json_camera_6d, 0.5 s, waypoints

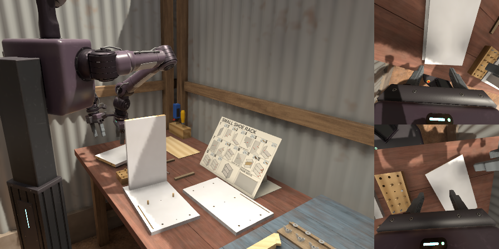R -362 74 1498, -16 87 47, -48 -48 73, 65. L -504 57 1593, 19 96 21, 79 -3 -61, 65. Base. Camera 711, 1 -95 -31
{"right": {"position": [-0.362, 0.074, 1.498], "rotation": [-0.860, 0.111, -0.497, -0.484, -0.485, 0.729], "gripper": 0.065}, "left": {"position": [-0.504, 0.057, 1.593], "rotation": [0.577, -0.280, 0.767, 0.794, -0.030, -0.607], "gripper": 0.065}, "base": [0.000, 0.000, 0.000]}

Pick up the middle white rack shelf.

{"right": {"position": [-0.390, 0.152, 1.522], "rotation": [-0.774, 0.193, -0.603, -0.604, -0.510, 0.612], "gripper": 0.065}, "left": {"position": [-0.509, 0.124, 1.613], "rotation": [0.448, -0.279, 0.849, 0.857, -0.137, -0.497], "gripper": 0.065}, "base": [0.000, 0.000, 0.000]}
